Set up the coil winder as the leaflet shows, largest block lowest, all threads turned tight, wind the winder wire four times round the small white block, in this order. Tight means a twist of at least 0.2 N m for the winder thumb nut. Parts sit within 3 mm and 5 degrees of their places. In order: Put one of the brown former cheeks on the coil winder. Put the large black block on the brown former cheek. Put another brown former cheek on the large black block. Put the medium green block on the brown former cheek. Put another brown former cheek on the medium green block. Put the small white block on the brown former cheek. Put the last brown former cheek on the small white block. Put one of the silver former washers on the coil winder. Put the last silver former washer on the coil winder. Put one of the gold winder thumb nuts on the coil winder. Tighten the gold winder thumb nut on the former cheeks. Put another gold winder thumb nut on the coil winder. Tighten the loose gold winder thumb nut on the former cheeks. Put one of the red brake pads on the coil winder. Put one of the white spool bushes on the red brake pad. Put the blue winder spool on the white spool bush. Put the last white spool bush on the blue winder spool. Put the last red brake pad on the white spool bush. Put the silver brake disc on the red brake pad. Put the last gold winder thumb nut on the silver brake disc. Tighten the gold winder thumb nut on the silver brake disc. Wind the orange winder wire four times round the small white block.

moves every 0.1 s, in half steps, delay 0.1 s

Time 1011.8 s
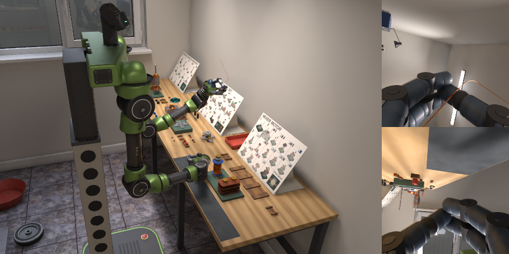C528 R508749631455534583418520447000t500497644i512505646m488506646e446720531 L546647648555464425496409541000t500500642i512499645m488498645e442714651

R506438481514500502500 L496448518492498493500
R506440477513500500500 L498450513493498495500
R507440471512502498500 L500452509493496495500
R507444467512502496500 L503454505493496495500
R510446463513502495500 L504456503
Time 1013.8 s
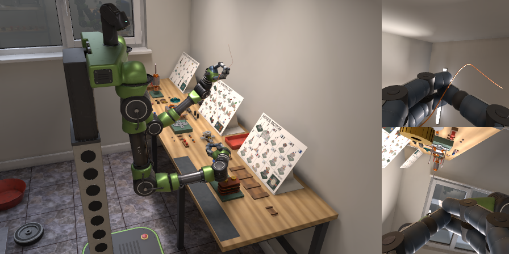C528 R534717610461514591416536459000t500497644i512505646m488506646e455720535 L548625649553451431487415550000t500500642i512499645m488498645e451710652

hold
hold
hold
hold
hold
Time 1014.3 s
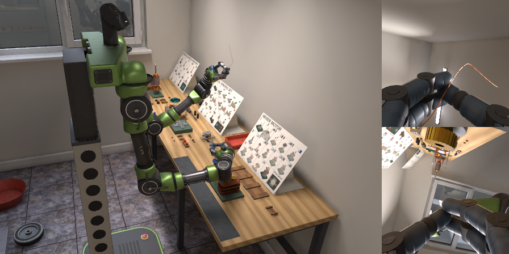C528 R537717611462514591416536459000t500497644i512505646m488506646e459719536 L548624649553451431487415550000t500500642i512499645m488498645e451710652

hold
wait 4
R508500507498500501500 L503494494
R517502516 L511490487501502502500
R532502526496500500500 L520484478501504502500
R540506533494500501500 L525480471499504503500
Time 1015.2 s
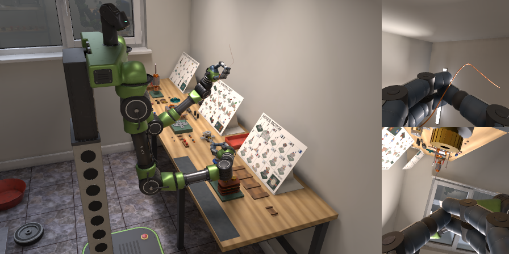C528 R539717612462514591416535459000t500497644i512505646m488506646e460719536 L549624648553452431488414550000t500500642i512499645m488498645e451710652

R543508539491498500500 L530478466499504503500
R544510540491498500500 L530480462500504504500
R542514541489498501500 L529484456505506504500
R540520542489498501500 L526490450509506504500
R537526541488498502500 L525496444515506503500
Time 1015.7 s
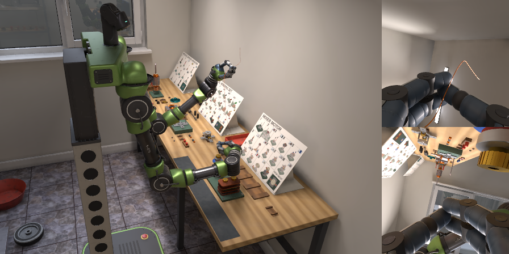C528 R548720620460519590416532456000t500497644i512505646m488506646e471717539 L555620640552453428492414550000t500500642i512499645m488498645e457707651

R536530538488498502500 L524502438518506504500
R533534537486500503500 L525508435521506505500
R530538536486500503500 L523512432521506505500
R528540533486500503500t500502500 L523516432521504505500
R527544531486498503500t500510496i500493497m500493497 L522522430521506505500
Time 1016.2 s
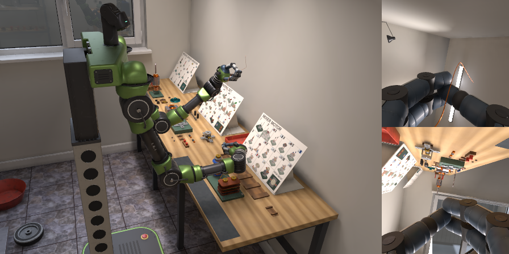C528 R555727628459526587416526453000t500497644i512505646m488506646e480714544 L561622628550464421496408539000t500500642i512499645m488498645e462705649

R527546526486498503500t500517491i500487493m500487493 L522526430518506504500
R526548525483498502500t500520488i500484491m500484491 L522530430518506504500
R527550522481498503500t500518489 L522536430518506504500
R527550517480498504500i500485492 L520540431518506504500
R528552515478498505500 L518546436518506504500
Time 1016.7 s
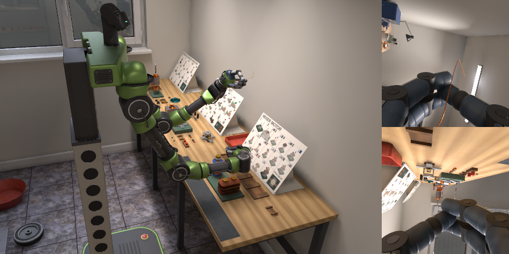C528 R561737633456534583416518449000t500502642i512504645m488504645e489710548 L566628613548476415500404527000t500500642i512499645m488498645e465703646

R528550510478500505500m500486493 L517550437517506502500
R527552508482500505500 L515556442516506501500
R528552506486502503500 L513560443513504500500
R530554505490504503500 L511564447513504500500
R529552503493504504500 L507566449511502499500
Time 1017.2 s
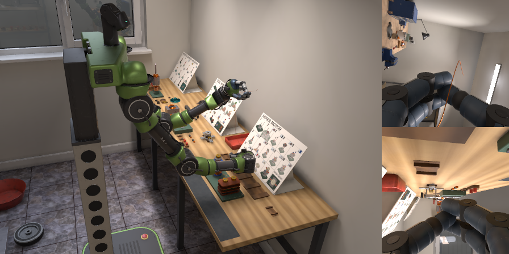C528 R567748635455542579416509447000t500503642i512504645m488504645e498704552 L569639601545486412502401516000t500500642i512499645m488498645e467702642

R526546502495504503500 L506562456509502500500
R521538500495504503500 L504552464506502499500
R512522501 L502534478
R504510500
L496504497502500499500
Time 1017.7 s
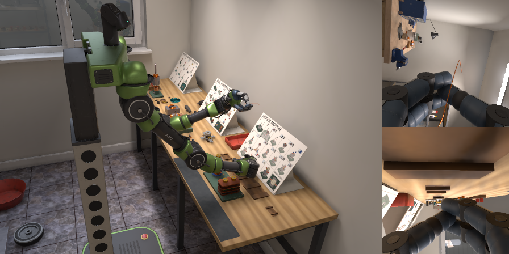C528 R572757635456543578414505449000t500503642i512504645m488504645e508697555 L571650593543491410502401511000t500500642i512499645m488498645e465703639

hold
hold
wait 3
R496496500
L496498502
hold
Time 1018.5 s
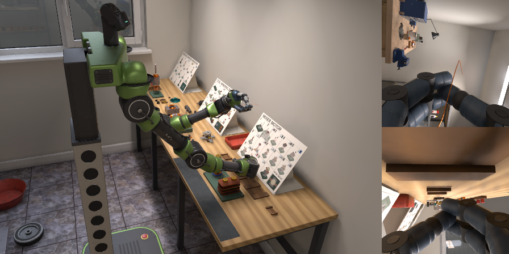C528 R572757635456544578414505449000t500503642i512504645m488504645e508696555 L571651593543491410501401511000t500500642i512499645m488498645e465703639

hold
hold
R504496491 L500496491
R515494481499502498500 L503492480
R528492467500504496500 L506490468
R535492459500506496500 L507488458
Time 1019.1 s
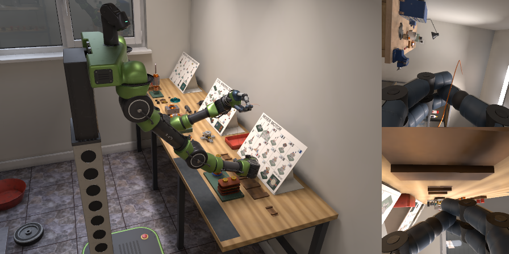C528 R574756634457544579414505450000t500503642i512504645m488504645e508696555 L571650592543491410501401511000t500500642i512499645m488498645e465703639

R541492454500508496500 L507488453
R543494453499508494500 L509490452
R542496451498508492500 L509492457
R542498451498508488500 L508494460499498498500
R538500448497510486500 L506496461498498496500
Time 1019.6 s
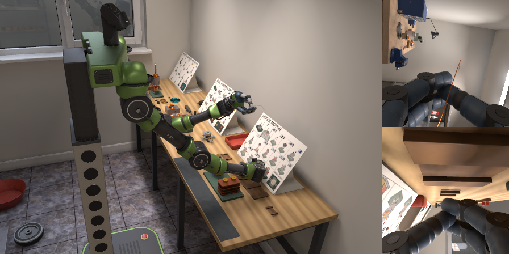C528 R583756624463546581412509454000t500503642i512504645m488504645e512694551 L574648582543491410501401511000t500500642i512499645m488498645e468702635

R537498446497510486500 L505498459495498496500
R532494445501510488500 L504500455498498496500
R528490442507508492500 L502502452
R523486441512506496500 L499504451502500499500
R519482438512504498500 L499506451503502501500
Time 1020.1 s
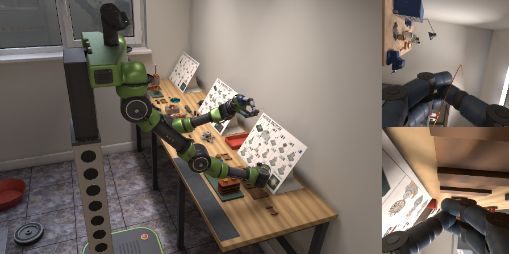C528 R590756613472548583410516460000t500503642i512504645m488504645e513694546 L575649573544489411499401512000t500500642i512499645m488498645e469700631

R515480438512504501500 L499504455
R510480438513502502500 L499500460498500501500
R507480435513502502500 L498498465496498500500
R502480436514502504500 L500498470
R500482435514502504500 L499498473495498498500
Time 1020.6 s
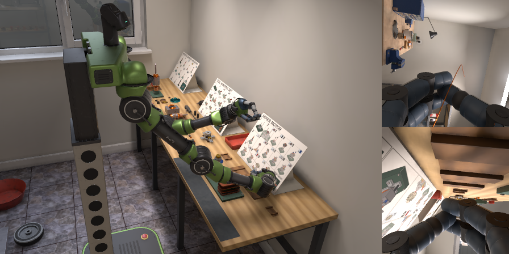C528 R594752601475540588408519465000t500503642i512504645m488504645e515693540 L575649565544489411500401512000t500500642i512499645m488498645e470699627

R495482435514500504500 L499498476495498498500
R492482434511500503500 L496500475497498499500
R488480434511500503500 L493502474501500497500
R482482435509500504500 L490504472505500497500
R478482437509500504500 L488506473505502497500
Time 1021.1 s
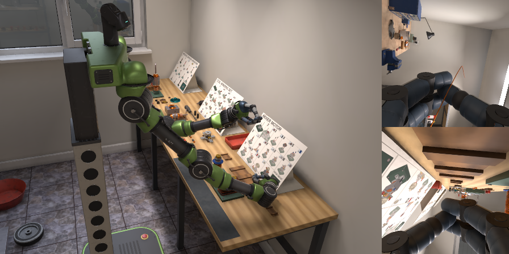C528 R594749587475532591407520468000t500503642i512504645m488504645e515693533 L576650559545487411498401514000t500500642i512499645m488498645e470699625

R475484439509500504500 L486506473505502497500
R473486440508500503500 L486506473505502497500
R469488442506500503500 L487500475502500499500
R467488441505500502500 L487496480496498502500
R463490443 L489492483492498502500
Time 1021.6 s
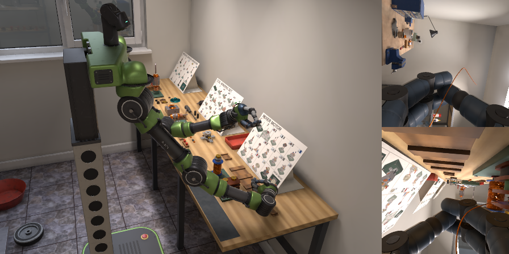C528 R589747575475526593407519469000t500503642i512504645m488504645e509698527 L574651553544489411497401511000t500500642i512499645m488498645e469699623

R464490444503500501500 L488490486490498503500
R467492450 L490490489491498500500
R472494460503498501500 L491490491494498501500
R482496474 L494492497496498500500
hold
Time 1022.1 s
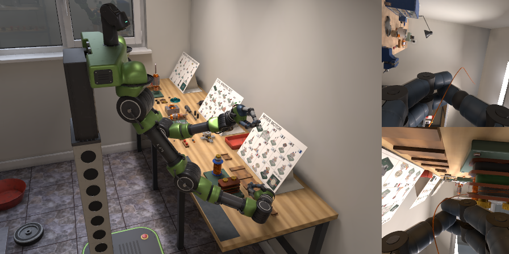C528 R583745564475524594407519470000t500503642i512504645m488504645e502703523 L572649550545485412498401516000t500500642i512499645m488498645e468700621

hold
hold
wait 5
R487498493503500501500 L493498499
R476500485504500503500 L491498496498500501500
R461504473507500505500 L489500492496500502500
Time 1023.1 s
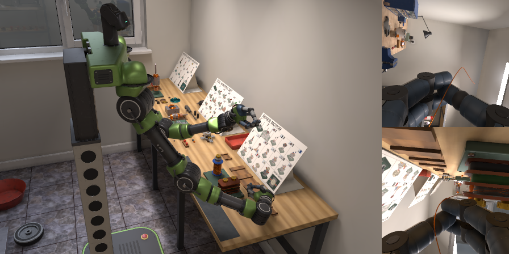C528 R582746563474524594407519469000t500503642i512504645m488504645e501703522 L572649550546484412498401517000t500500642i512499645m488498645e467700621

R452504469510500506500 L487500489497500504500
R446508465513500507500 L486502487497500504500
R442508467510498506500 L487502489497500504500
R442510472497490504500 L488504490496500502500
R442510476483480502500 L490506494496500502500
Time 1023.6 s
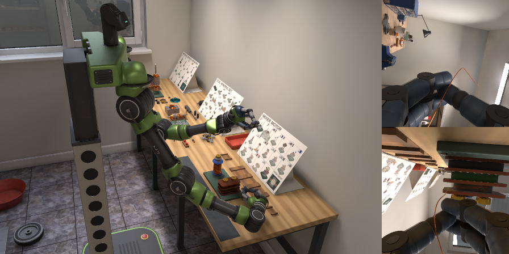C528 R573747557473517595406517471000t500503642i512504645m488504645e495707521 L570649548546484413500402519000t500500642i512499645m488498645e466701620

R443510482473470501500 L490508494496500502500
R442510485467466502500 L492510493496500502500
R442510488466466500500 L492512493
R441512490464466501500 L490512494496500502500
R439510491467468502500 L488512495
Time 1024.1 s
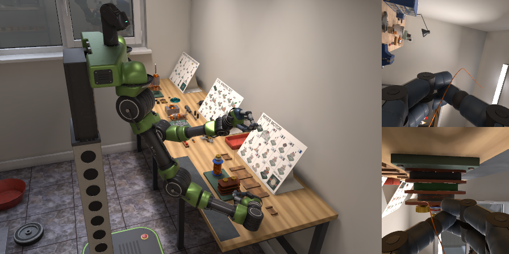C528 R562750553457531585413510452000t500503642i512504645m488504645e491709521 L569651546546482413502402521000t500500642i512499645m488498645e464702619

R438508490471472501500 L486512496496500502500
R435508489480478504500 L486514496497500504500
R434508487487484505500 L484516495497500504500
R434506490491486505500 L482516496497500504500
R434504490493488504500 L479516495497502504500
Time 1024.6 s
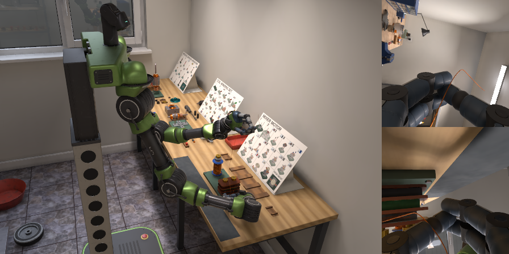C528 R549753550442544569423498436000t500503642i512504645m488504645e485712524 L567655545547482413504403523000t500500642i512499645m488498645e462703619

R432504495493492504500 L478516496497502504500
R431504498494494505500 L478518498498502505500
R431504502494496505500 L476520501499502507500
R431504507496496505500 L475522504501502506500
R433502510496498505500 L472524508501504506500
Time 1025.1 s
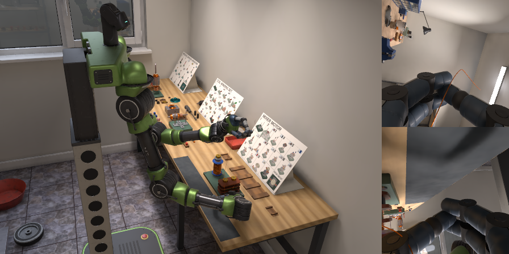C528 R536754549437546563427493432000t500503642i512504645m488504645e475716526 L563658544546482413507403524000t500500642i512499645m488498645e458706619

R432502513 L470524511501504506500
R432502517 L466522518499502507500
R433502519 L463524524
R433502524502500499500 L459522530497500504500
R435500527502502499500 L460522535497502504500
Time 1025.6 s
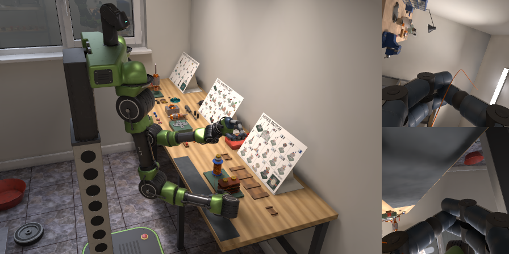C528 R523755552436546562427490432000t500503642i512504645m488504645e463719530 L558664547546484412512404524000t500500642i512499645m488498645e452710622

R438502533504502498500 L460522539497502504500
R443502537 L461520543497502504500
R444502540 L464520548497500504500
R446500544500500500500 L463518551497500504500
R448498548496496502500 L465516554
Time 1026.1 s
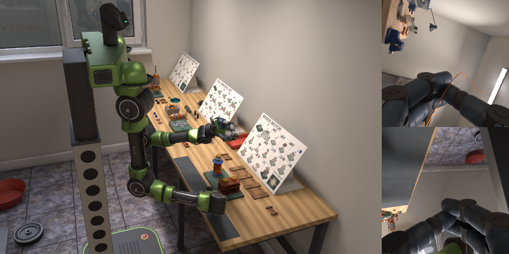C528 R511755558437545563427491432000t500503642i512504645m488504645e450720533 L550668554545484412515404525000t500500642i512499645m488498645e443714627

R452496550496494505500 L464514557499502503500
R455496553494492505500 L468514560
R459498555 L472514558
R464498557 L477514555497500499500
R468500560 L481512555495498498500
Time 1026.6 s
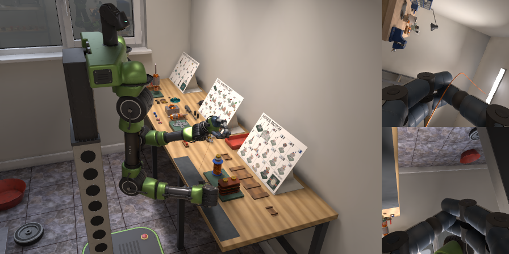C528 R502755568433546559430488430000t500503642i512504645m488504645e441719535 L544672566545485412517405525000t500500642i512499645m488498645e435717632

R473500561504502498500 L485512553494498497500
R479500563505504497500 L489512553494496497500
R484502565507506496500 L493510551494496497500
R490502566506506495500 L496508552
R494502566506508495500t500512493i500487494m500487494 L497506554495498498500
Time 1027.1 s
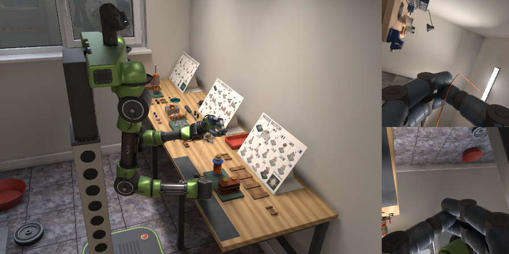C528 R497755581434545560429489430000t500503642i512504645m488504645e435719533 L542674577547481414515406529000t500500642i512499645m488498645e430718634

R499500566508508494500t500505496i500492496m500493496 L497504558495498498500
R503500566510510493500t500499499i500497499m500498499 L498502560
R507500564510510493500t500495502i500501501m500502501 L499502562496498497500
R508500563510510493500 L500504565496498497500
R511500564510510493500t500497501i500501500 L501508567495498496500
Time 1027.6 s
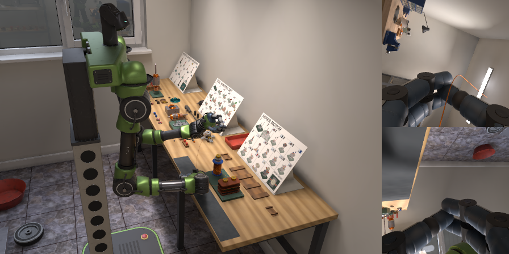C528 R497756594439545565425496433000t500499643i512505646m488505646e434718531 L542675588548478415514406532000t500500642i512499645m488498645e428718636

R511500564511510492500m500501500 L505512570495498496500
R513500563511510492500 L508514571494498497500
R513500563511510492500 L509518572494496497500
R516500564510508493500 L510520571
R516500564510508493500 L510524571494496497500
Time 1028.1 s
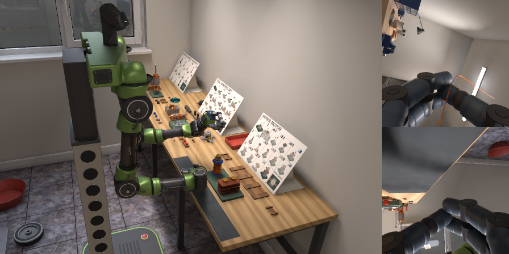C528 R500756607446543572422505438000t500498643i512505646m488506646e436719529 L543678602548474416511407536000t500500642i512499645m488498645e429718638

R517498563510508493500 L511524573494498497500
R519498562510508493500 L510526574493496495500
R523498560510508493500m500499500 L510524574493496495500
R521498552508508494500 L507520564493496495500
R518496543506506495500 L507514553
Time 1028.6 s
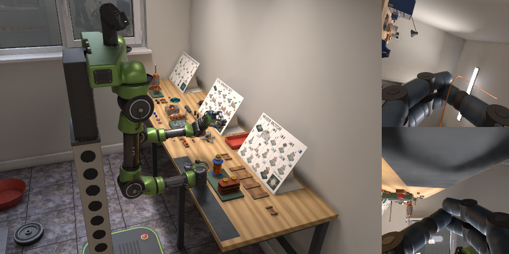C528 R504756620451540578419512443000t500498643i512505646m488507646e441719529 L546683617550469419508409540000t500500642i512499645m488498645e432718641

R509498527 L504508534496498497500
hold
hold
hold
hold
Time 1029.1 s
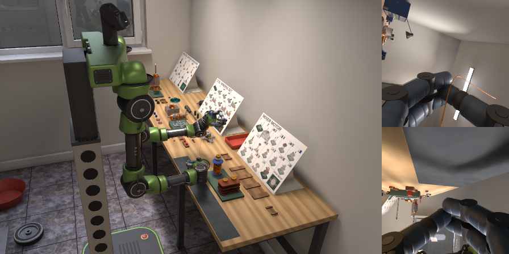C528 R507755626454539580418516445000t500497643i512505646m488506646e444720531 L547685624550466421505410542000t500500642i512499645m488498645e434717642

Rm500499499 L497500499
hold
R500500500 L499502498
Rm500499500
hold
R500500500
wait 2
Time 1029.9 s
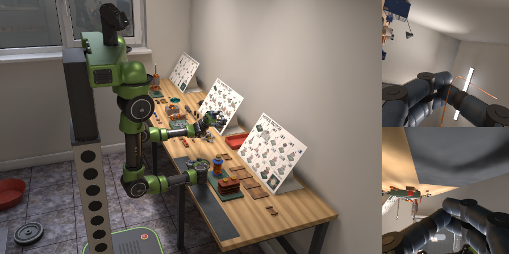C528 R507756626454539580418516445000t500497643i512505646m488506646e444720531 L547685624550466421505410543000t500500642i512499645m488498645e434717642

hold
R496498505t500500501 L496500505
R495498512 L494502510500498500500
R492498520 L490504516
R491498525 L491506521500496500500
R490498523 L491504521
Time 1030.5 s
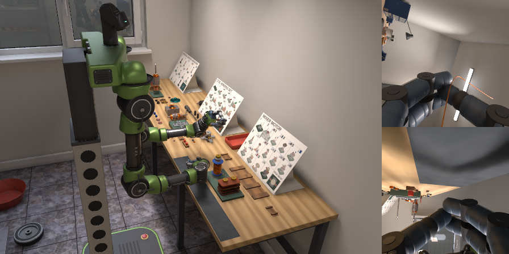C528 R507756628454539580418516445000t500498644i512506646m488506646e445720531 L547686626551466421505410543000t500500642i512499645m488498645e433717642

R492498520i500499500 L491504518
R493498513 L493502513500498500500
hold
hold
hold
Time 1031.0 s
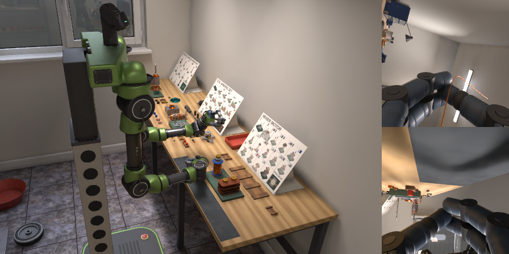C528 R506755631454539580418516445000t500498644i512506646m488506646e445720531 L546687629552466422505410543000t500500642i512499645m488498645e432717643

hold
hold
hold
L499496498
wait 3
R504488500504500498500 L499484498501498497500
R510476497508500498500 L502468495502494495500
R514458497511502499500 L503448492501492493500
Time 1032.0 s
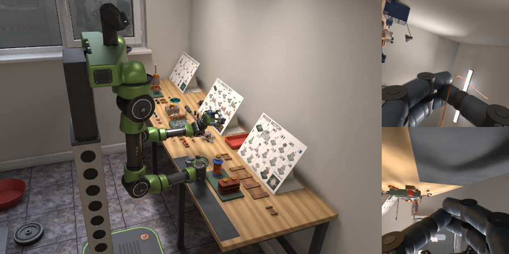C528 R506755631454539580418516445000t500498644i512506646m488506646e445720531 L546686629552466422504410543000t500500642i512499645m488498645e432717643

R515448494513502500500 L503438492500492491500
R514442493513502500500 L500436496500494491500
R511438490513500500500 L499440498498494492500
R509438486513500500500t500501500i500499499 L498444501498496492500
R507438483513500500500 L496448502
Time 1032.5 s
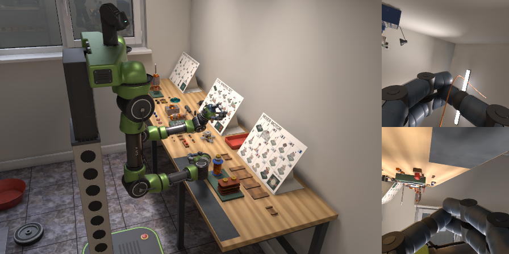C528 R509745630455532583417521448000t500498644i512506646m488506646e445720531 L547675628554463424497409542000t500500642i512499645m488498645e433717643

R506440477513502500500 L496452502497498495500
R507442471515502499500 L496454502495498496500
R510444468514502497500 L496456502495498496500
R513446464514502497500t500499500i500499500 L498458501495498496500
R515452460512502496500 L497462499
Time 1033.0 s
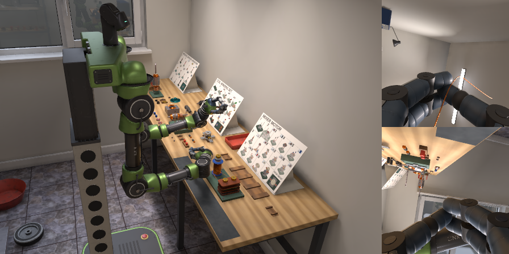C528 R511733626456525587417526451000t500498644i512506646m488506646e443720530 L547666628554459426493411544000t500500642i512499645m488498645e434717643

R518456457510502497500 L499466498496498497500
R521460455510504497500t500501500i500498499 L497470499496498497500
R524462456508504498500 L498474501496498497500
R531464456508504498500 L498476501496498497500
R535468459508504498500 L498478501496498497500
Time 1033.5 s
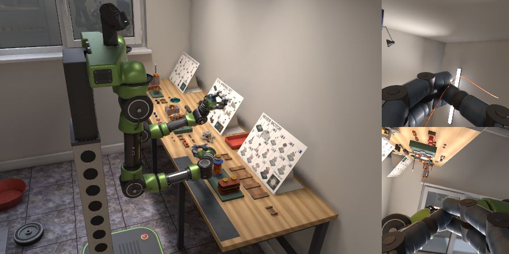C528 R515724617459519589417532455000t500498644i512505646m488506646e442719531 L547659628554457428491412546000t500500642i512499645m488498645e435717643

R543470462508504498500 L498480501495498496500
R548474466508504498500t500499500i500499500 L498484501495498496500
R553480477506502499500 L496488502
R556484486 L496492500496498497500
R560488498 L497494499
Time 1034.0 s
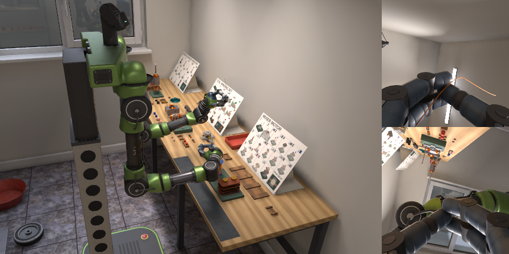C528 R524719610462515591416535459000t500497644i512506646m488506646e446720533 L547655629554453430489413549000t500500642i512499645m488498645e436717642

R561492504502500499500t500501500i500499499 L497496499
R554494508 L497498499499500498500
R543496509
R526498507
R514498504
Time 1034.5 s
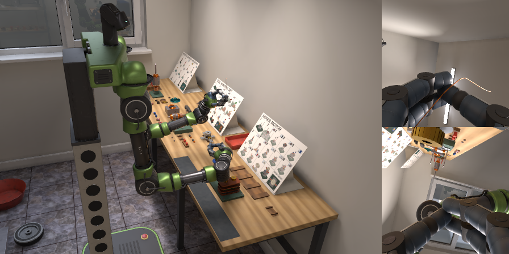C528 R535717610462514591416535459000t500498644i512506646m488506646e457719535 L547655629554452431487414550000t500500642i512499645m488498645e436717642

hold
hold
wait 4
R498498501 L498498501
R508500507498500501500 L505498502
R518502518496500500500 L514498506500502500500
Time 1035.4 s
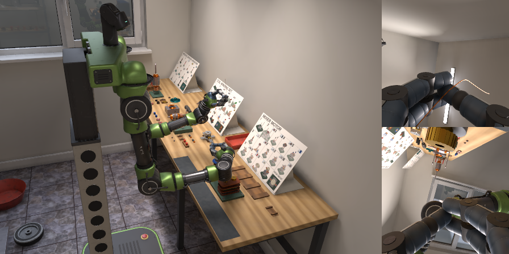C528 R537717611462514591416535459000t500498644i512506646m488506646e459719536 L547655629554452431487414550000t500500642i512499645m488498645e436717642

R533504528494500501500 L524500508
R543506539493498499500 L532500510501502502500
R547510543491498500500 L536502508501502502500
R548512545491498500500 L535502506
R546518544489498501500 L534504500503502501500
